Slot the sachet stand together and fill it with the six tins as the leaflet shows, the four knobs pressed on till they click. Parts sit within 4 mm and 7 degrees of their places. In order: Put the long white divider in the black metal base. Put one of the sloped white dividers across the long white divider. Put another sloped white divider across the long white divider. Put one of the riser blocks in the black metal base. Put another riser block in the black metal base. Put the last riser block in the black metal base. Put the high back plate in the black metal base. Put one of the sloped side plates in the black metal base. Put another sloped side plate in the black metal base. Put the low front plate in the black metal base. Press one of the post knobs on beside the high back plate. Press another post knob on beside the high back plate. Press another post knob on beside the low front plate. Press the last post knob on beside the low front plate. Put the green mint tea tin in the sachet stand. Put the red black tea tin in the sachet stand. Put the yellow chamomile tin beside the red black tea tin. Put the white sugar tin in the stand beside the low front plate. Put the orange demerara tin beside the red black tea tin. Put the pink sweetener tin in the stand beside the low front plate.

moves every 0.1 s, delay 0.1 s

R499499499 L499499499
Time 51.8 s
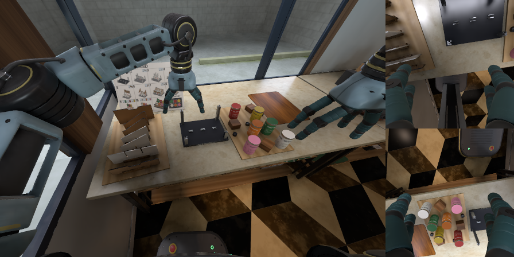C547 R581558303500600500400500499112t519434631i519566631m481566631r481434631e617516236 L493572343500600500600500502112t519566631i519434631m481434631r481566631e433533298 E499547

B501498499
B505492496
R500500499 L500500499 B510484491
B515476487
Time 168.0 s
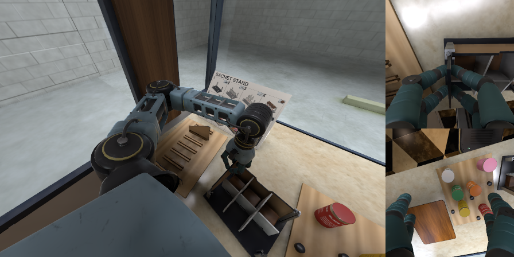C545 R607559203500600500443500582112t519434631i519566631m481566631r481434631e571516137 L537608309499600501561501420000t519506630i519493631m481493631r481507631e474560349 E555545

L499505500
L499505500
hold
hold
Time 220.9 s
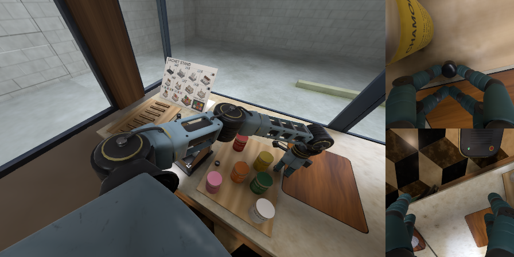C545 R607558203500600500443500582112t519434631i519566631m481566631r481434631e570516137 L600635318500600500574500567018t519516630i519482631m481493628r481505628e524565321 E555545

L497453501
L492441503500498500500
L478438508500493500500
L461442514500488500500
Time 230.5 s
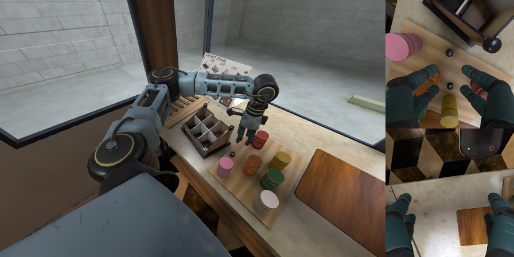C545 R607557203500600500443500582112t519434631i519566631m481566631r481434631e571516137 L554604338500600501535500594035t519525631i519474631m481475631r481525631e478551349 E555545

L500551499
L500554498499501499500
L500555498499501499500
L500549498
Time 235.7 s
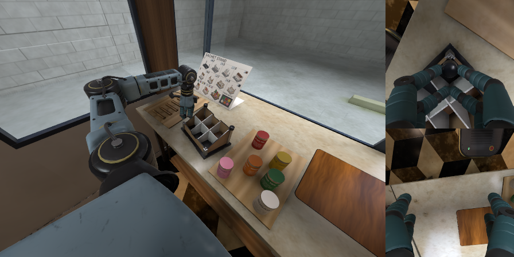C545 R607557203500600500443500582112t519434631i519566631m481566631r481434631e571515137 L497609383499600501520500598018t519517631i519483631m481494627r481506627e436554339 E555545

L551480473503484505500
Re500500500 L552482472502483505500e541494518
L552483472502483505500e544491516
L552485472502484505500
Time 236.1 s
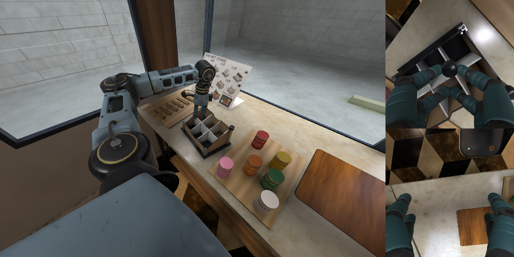C545 R607557203500600500443500582112t519434631i519566631m481566631r481434631e571515137 L513603375492600503502498600018t519517631i519483631m481494627r481506627e448552345 E555545

L553488472502484505500
L553493472502483505500
L554496472501483505500
L554500471501483505500
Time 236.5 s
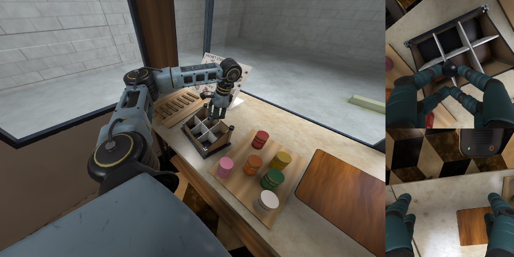C545 R607557203500600500443500582112t519434631i519566631m481566631r481434631e571515137 L531599366485599503483495598018t519517631i519483631m481494627r481506627e467550349 E555545

L554504471501484505500
L553508472501484505500
L551513472500484504500
L547523475500485504500
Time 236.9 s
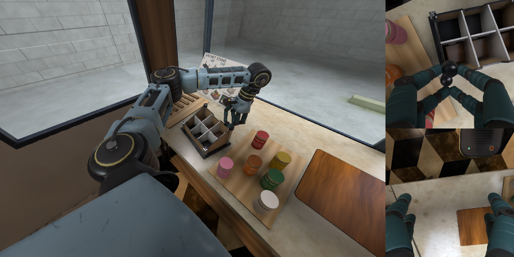C545 R607557203500600500443500582112t519434631i519566631m481566631r481434631e570515137 L549601356478598500465492593018t519517631i519483631m481494627r481506627e487550347 E555545

L541534478500487503500
L530544484500491502500
L519552489500494501500
L510557494
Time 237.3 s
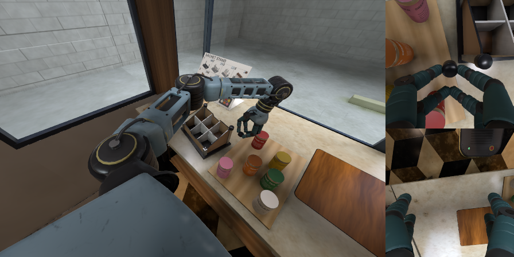C545 R607557203500600500443500582112t519434631i519566631m481566631r481434631e570516137 L562612349474596496452491587018t519517631i519483631m481494627r481506627e501556342 E555545

L503558498
L500551500
L498541501
L498525500
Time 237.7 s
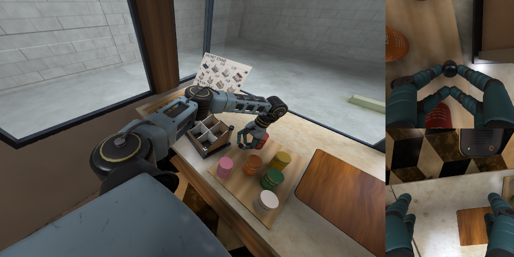C545 R607557203500600500443500582112t519434631i519566631m481566631r481434631e570516137 L564630348473596495451491586018t519517631i519483631m481494627r481506627e504563339 E555545

L498512500
hold
hold
hold
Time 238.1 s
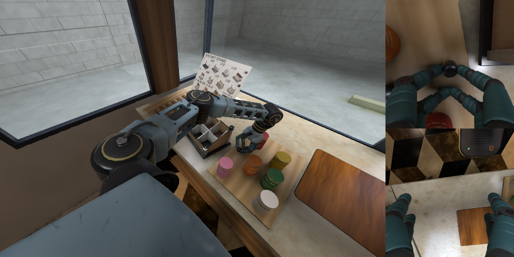C545 R607557203500600500443500582112t519434631i519566631m481566631r481434631e571516137 L564634348475597496451491587018t519517631i519483631m481495627r481507627e504565339 E555545

L498488501
L498471501
L499447501
Re500499501 L496430501e494467506
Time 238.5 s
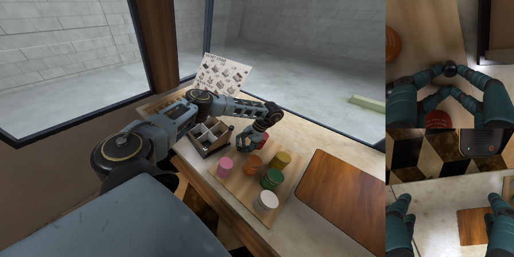C545 R607557203500600500443500582112t519434631i519566631m481566631r481434631e570515137 L564629348475597496451491587018t519517631i519483631m481495627r481506627e503561340 E555545

L487421505500503499500
L474422512500507498500
L454438522500514496500
L436458531500519495500
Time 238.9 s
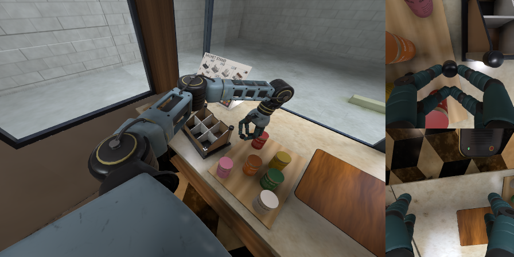C545 R607557203500600500443500582112t519434631i519566631m481566631r481434631e570515137 L559604351477597497455491589018t519517631i519483631m481495627r481506627e493550345 E555545

L424479537500522494500
L418494539499524493500
L417506540498525493500
L418514539498525493500
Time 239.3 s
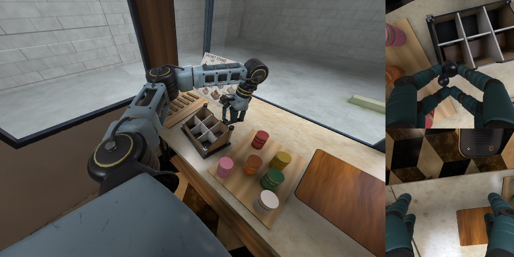C545 R607557203500600500443500582112t519434631i519566631m481566631r481434631e571515137 L536597363485599502478494597018t519517631i519483631m481495627r481506627e465550348 E555545

L419522538498525493500
L421528537498524493500
L425530535497522494500
L432531532497520495500
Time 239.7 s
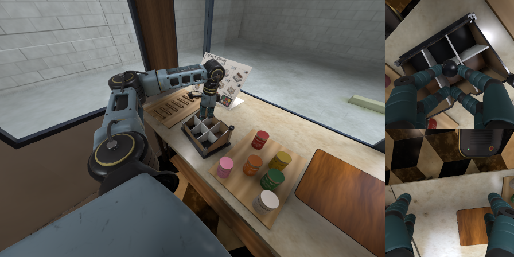C545 R607557203500600500443500582112t519434631i519566631m481566631r481434631e571515137 L510605376495600502506498600018t519517631i519483631m481495627r481506627e441554342 E555545

L447528525498516496500
L464524517499511497500
L480516509500506499500
hold
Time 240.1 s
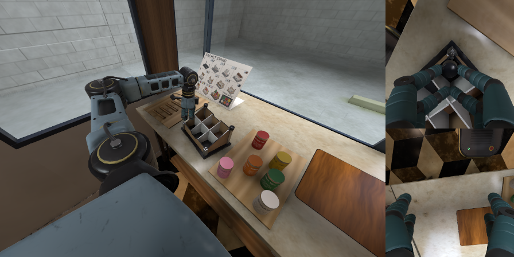C545 R607557203500600500443500582112t519434631i519566631m481566631r481434631e571515137 L494614385500600500523500597018t519517631i519483631m481495627r481506627e433554338 E555545

hold
hold
hold
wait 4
L501502499t500480492i500530485m500516491r500484491
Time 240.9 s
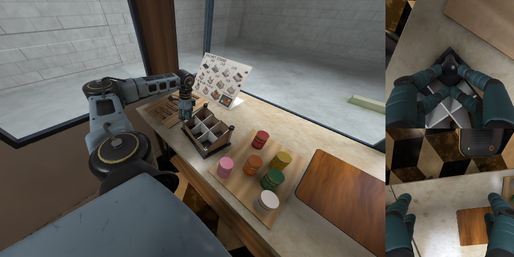C545 R607557203500600500443500582112t519434631i519566631m481566631r481434631e571515137 L492616385500600500524500597018t519517631i519483631m481495627r481506627e433554337 E555545

L501505499t500477489i500535480m500520487r500479487
L501508499500500499500t500477489m500521487r500478487
L500509500i500536479
L500509499
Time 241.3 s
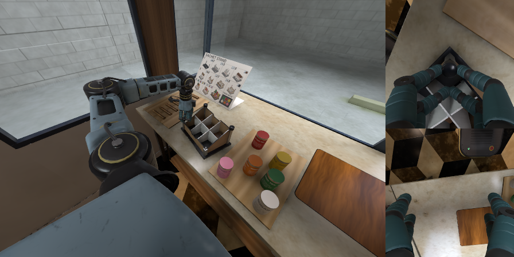C545 R607557203500600500443500582112t519434631i519566631m481566631r481434631e571515137 L492618385500600500524500597017t519516631i519483631m481495627r481505627e433555338 E555545

L500508499
L499506499
hold
hold
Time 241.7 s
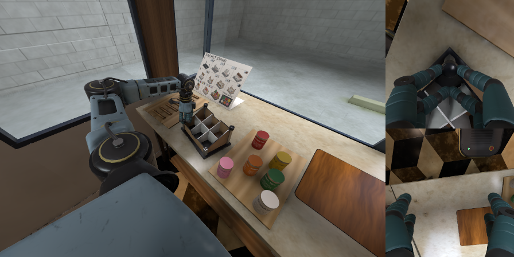C545 R607557203500600500443500582112t519434631i519566631m481566631r481434631e571515137 L492621385501600500524500597017t519516631i519483631m481495627r481505627e433555338 E555545

L500499499
hold
hold
L500501499
L500504499
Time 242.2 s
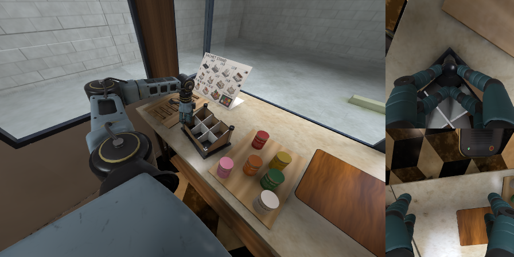C545 R607557203500600500443500582112t519434631i519566631m481566631r481434631e571515137 L493621385501600500524500597017t519516631i519483631m481495627r481505627e433555338 E555545

L500506499
L500507499
L500508499
L499510499
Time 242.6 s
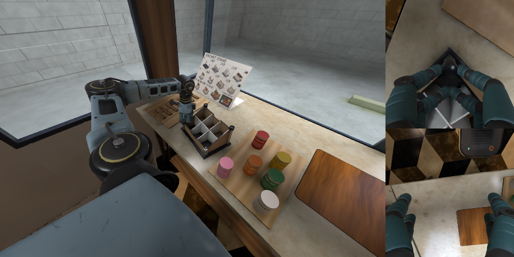C545 R607557203500600500443500582112t519434631i519566631m481566631r481434631e571515137 L493622386501600500524500597017t519516630i519483631m481495627r481505627e434555338 E555545

hold
hold
hold
hold
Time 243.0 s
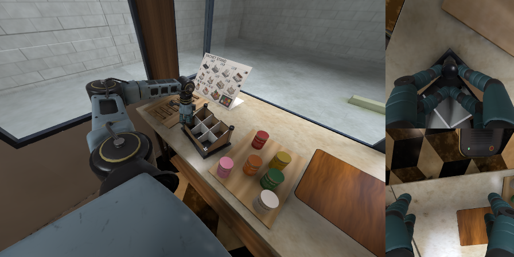C545 R607557203500600500443500582112t519434631i519566631m481566631r481434631e571515138 L493623386500600501524499597015t519516630i519484630m481495627r481505627e434555339 E555545

L500501500
L500496499
L500496499
L500496499
hold
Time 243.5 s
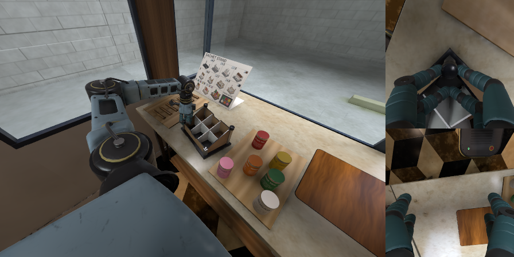C545 R607557203500600500443500582112t519434631i519566631m481566631r481434631e571515137 L493622385500600500524500597016t519516630i519484631m481495627r481505627e433555338 E555545

hold
L500498499t500483493i500528486m500516490r500484490
Lt500494498i500510496m500506497r500494497
L500499499t500501500i500499500m500499500r500501500
L500497499t500503500i500497500m500497500r500503500
L502486498t500505500i500496500m500495500r500505500
L506474495500501500500t500509500i500492500m500486502r500514502
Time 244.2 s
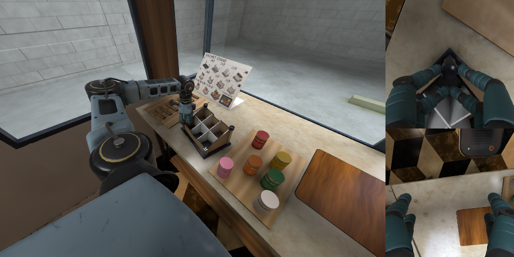C545 R607557203500600500443500582112t519434631i519566631m481566631r481434631e571515137 L493622385501600500524500597022t519519631i519480631m481492627r481508628e433555338 E555545

L521466486i500492500m500485503r500515503
L538464475500502500500t500503500i500496500m500487503r500513503
L553464466500502501500m500492502r500508502
L560465461500502501500
